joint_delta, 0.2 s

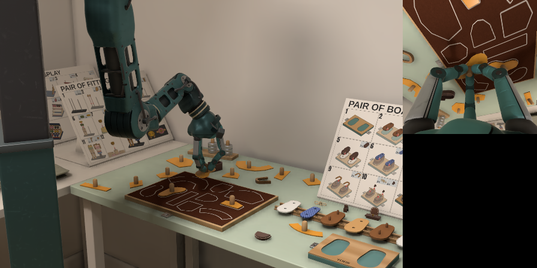R joints -45 3 101 -37 -87 -116, 370 197 845, 1 0 -100, -92 38 -1, 9, tips 0 -13 152, 10 6 151, -11 6 151. Torso joints 750. Base. Camera -130 -1195 1349, 32 91 -27, 94 -33 -1

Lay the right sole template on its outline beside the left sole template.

R389461539477430583491t500508496i489494494m511494494 B500500500
